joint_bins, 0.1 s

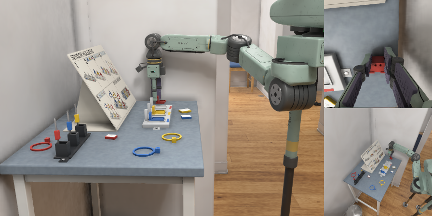R joints 93 109 -94 69 -72 93 -1, 548 -531 32, -1 -3 -100, -40 -91 3, 23. Torso joints 574. Base. Camera 869 892 369, -23 -94 -26, -97 24 -2

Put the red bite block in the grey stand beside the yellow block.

127 130 129 126 129 130 127 35 128 128 128 128
